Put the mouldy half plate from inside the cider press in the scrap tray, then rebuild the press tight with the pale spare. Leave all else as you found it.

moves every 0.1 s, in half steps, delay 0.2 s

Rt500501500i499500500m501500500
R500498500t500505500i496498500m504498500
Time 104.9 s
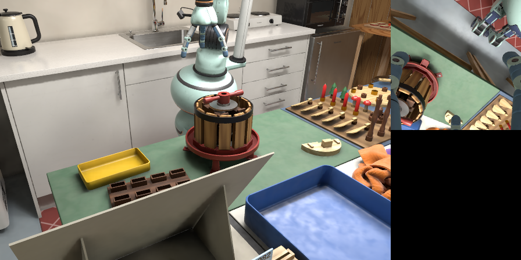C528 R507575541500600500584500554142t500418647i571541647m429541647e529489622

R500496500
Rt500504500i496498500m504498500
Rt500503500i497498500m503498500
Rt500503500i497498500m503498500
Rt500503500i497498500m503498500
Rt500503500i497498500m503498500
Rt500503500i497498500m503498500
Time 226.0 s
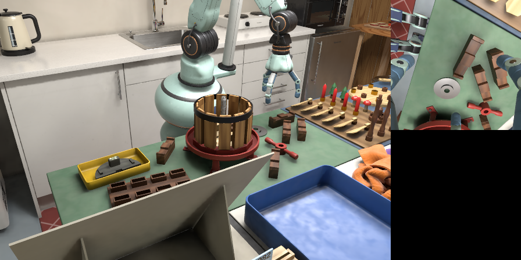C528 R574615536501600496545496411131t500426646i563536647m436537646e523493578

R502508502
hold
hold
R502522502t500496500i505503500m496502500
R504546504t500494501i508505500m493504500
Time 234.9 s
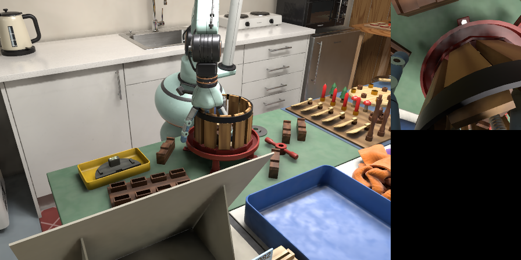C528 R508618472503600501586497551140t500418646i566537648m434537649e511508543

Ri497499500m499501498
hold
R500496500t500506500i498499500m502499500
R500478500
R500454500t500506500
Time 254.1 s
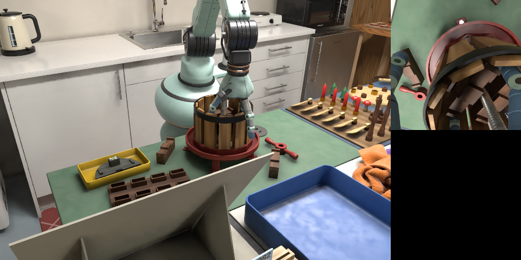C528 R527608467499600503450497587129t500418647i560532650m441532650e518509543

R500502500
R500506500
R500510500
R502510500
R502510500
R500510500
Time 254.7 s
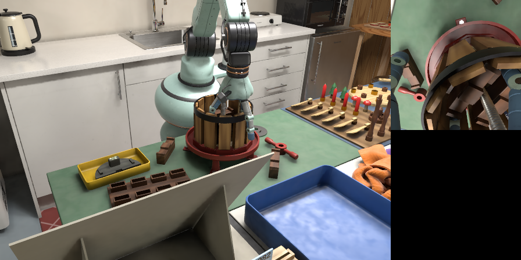C528 R527610467499600503450497587129t500418647i560532650m441532650e518509543

R500500500
hold
hold
hold
hold
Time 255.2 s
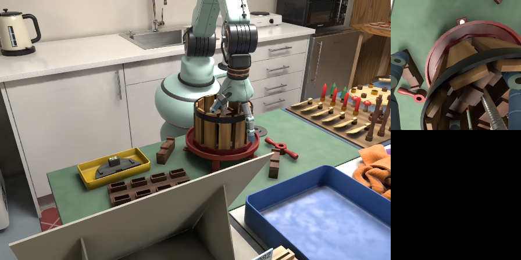C528 R527611467499600503450497587129t500418647i560532650m441532650e518510543

hold
Ri497500501m503500501
Ri503501500m497502500
Ri502501500
Ri502501500m497501500
Ri502502499m496502499
Ri502503498m498503498
Ri503504498m497504498
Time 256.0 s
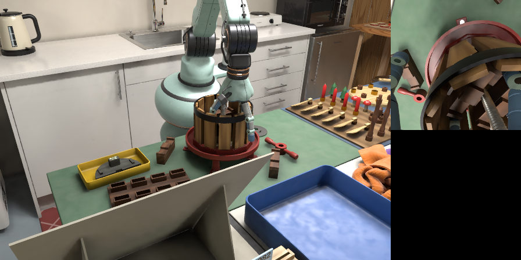C528 R527611467499600503450497587133t500418647i563533650m437534650e518510543

Ri503503498m497504498
Ri502502498m498502498
Ri502502498m498502498
Ri500501499
Ri498500499m501500499
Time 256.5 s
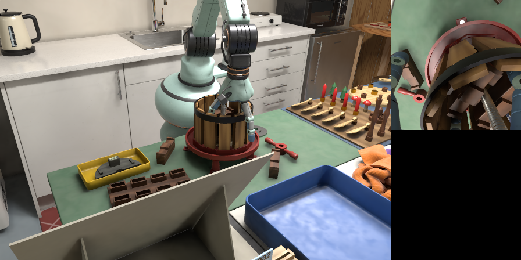C528 R527611467499600503450497587140t500418647i566537648m434538648e518510543

Ri498499500m500500499
R500496500t500506500i498499500m502499500
R500474500
R500450500t500506500
R500426500t500501500i498499500m502499500
R506416498500496500500t500506502i491495502m510495502
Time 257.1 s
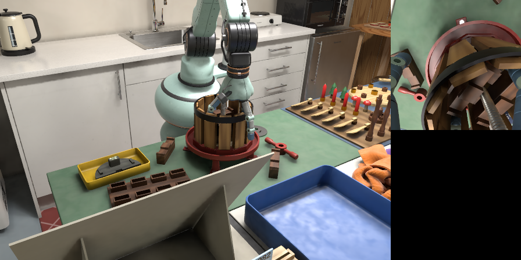C528 R528608467499600503450497587135t500423647i564537647m435537647e518509543

R532432491500480500500t500502501i497498501m503498501
R562462482502462500500t500509501i490494502m509494502
R591500472502448502500t500499499i504503499m495502499
R605532469500438502500
R605558471500438500500i507504498
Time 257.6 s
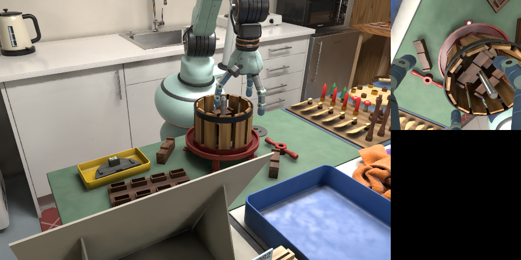C528 R534591466499600503438497578122t500429648i559534648m441534648e519507546

R597574472500444500500m497502499
R579586476500452500500
R558592484500464498500
R534578491498480498500
R514558496498492500500
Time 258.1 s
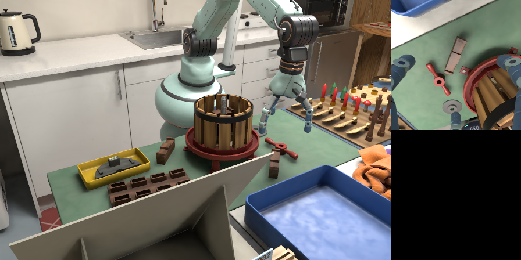C528 R561607458495600502407495535130t500427647i563537647m437536647e533522534

R504528500
R500508500500500498500
hold
hold
R498522502t500494500i505503500m495503500
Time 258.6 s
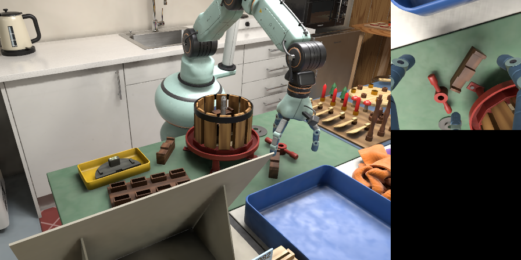C528 R565619457496600501404495526131t500427647i564537647m436536647e536528531

R498546502t500491500i507504500m493505500
R500560500
R500564500
R500552502
R500534502
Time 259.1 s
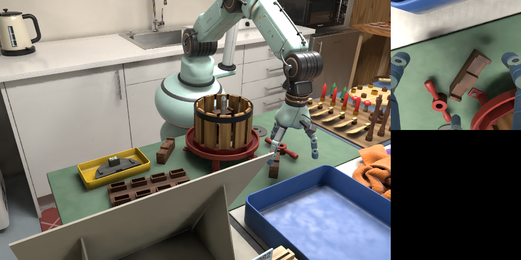C528 R565628457496600501404496526142t500418647i570541646m430541647e536531529

R500514500
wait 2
Ri500500499m497501498
Ri492495503m505497502
Ri490494504m510494504
Ri490494504m510494504
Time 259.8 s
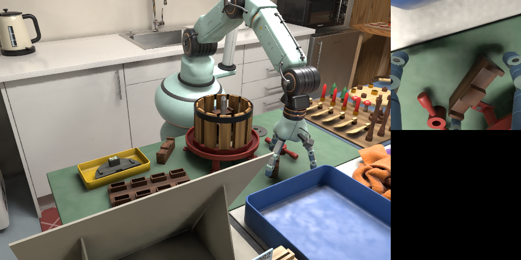C528 R565636457496600501404496526142t500418647i570541646m429541647e537534527

Ri490494503m510494503
Ri490494503m510494503
Ri490494502m510494502
Ri489496502m511495502
R500502500m511497502
